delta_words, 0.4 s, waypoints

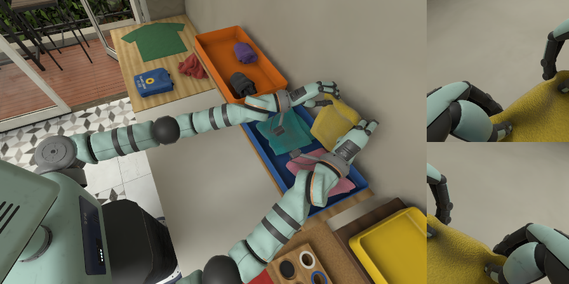R 366 405 283, 65 32 69, 31 -94 14, 5, tips 16 35 102, 18 53 106, 4 54 105. L 327 406 374, 95 32 0, -32 94 -14, 5, tips 16 -34 103, 17 -52 106, 3 -50 105. Base. Camera 1696, 1 86 51, 100 -1 0

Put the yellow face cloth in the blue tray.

R left 48 down 22 near 20 tipnear 3 tipleft 6 close 5t499512495i499486494m500494498 L left 48 down 21 near 19 tipnear 3 tipleft 6 close 5t500484493i500516494m501507497 B500500500
